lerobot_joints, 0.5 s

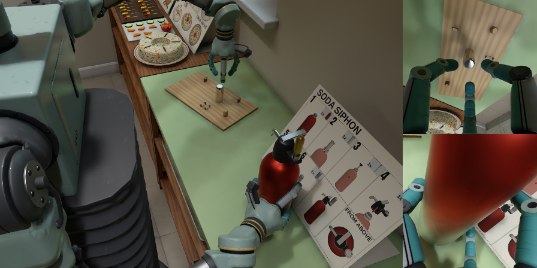R joints 8 7 -21 92 -131 35 -149, 548 3 100, 70 67 -24, 69 -72 0, 110, tips 0 -77 146, 48 30 148, -47 29 148. L joints 92 58 -125 66 -94 71 -120, 509 528 139, 0 0 -100, -23 -97 0, 42, tips 0 29 147, 25 -15 147, -25 -15 146. Torso joints 441. Base. Camera 243 -505 850, 13 71 -69, 98 -18 0
{"right_j1.pos": 7.7, "right_j2.pos": 7.4, "right_j3.pos": -21.0, "right_j4.pos": 91.6, "right_j5.pos": -131.2, "right_j6.pos": 34.8, "right_j7.pos": -148.6, "right_grip.pos": 77, "right_thumb_x.pos": 0.0, "right_thumb_y.pos": -77.3, "right_thumb_z.pos": 145.8, "right_index_x.pos": 48.2, "right_index_y.pos": 29.6, "right_index_z.pos": 148.1, "right_middle_x.pos": -46.8, "right_middle_y.pos": 28.9, "right_middle_z.pos": 147.9, "left_j1.pos": 92.1, "left_j2.pos": 57.8, "left_j3.pos": -124.7, "left_j4.pos": 65.8, "left_j5.pos": -93.6, "left_j6.pos": 71.1, "left_j7.pos": -119.7, "left_grip.pos": 30, "left_thumb_x.pos": 0.0, "left_thumb_y.pos": 29.1, "left_thumb_z.pos": 146.9, "left_index_x.pos": 25.2, "left_index_y.pos": -15.0, "left_index_z.pos": 146.6, "left_middle_x.pos": -25.1, "left_middle_y.pos": -14.5, "left_middle_z.pos": 146.5, "t1.pos": 441.3, "forward.pos": 0.0, "left.pos": 0.0, "turn_left.pos": 0.0}

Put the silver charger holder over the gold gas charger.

{"right_j1.pos": 7.6, "right_j2.pos": 7.4, "right_j3.pos": -21.1, "right_j4.pos": 91.6, "right_j5.pos": -130.7, "right_j6.pos": 34.4, "right_j7.pos": -148.9, "right_grip.pos": 67, "right_thumb_x.pos": -1.0, "right_thumb_y.pos": -55.5, "right_thumb_z.pos": 149.8, "right_index_x.pos": 49.1, "right_index_y.pos": 15.6, "right_index_z.pos": 147.8, "right_middle_x.pos": -45.2, "right_middle_y.pos": 14.6, "right_middle_z.pos": 146.6, "left_j1.pos": 90.8, "left_j2.pos": 58.7, "left_j3.pos": -124.5, "left_j4.pos": 64.9, "left_j5.pos": -93.1, "left_j6.pos": 70.2, "left_j7.pos": -121.3, "left_grip.pos": 30, "left_thumb_x.pos": 0.0, "left_thumb_y.pos": 29.1, "left_thumb_z.pos": 147.0, "left_index_x.pos": 25.3, "left_index_y.pos": -15.1, "left_index_z.pos": 146.5, "left_middle_x.pos": -25.2, "left_middle_y.pos": -14.5, "left_middle_z.pos": 146.4, "t1.pos": 441.0, "forward.pos": 0.1, "left.pos": 0.0, "turn_left.pos": 0.0}
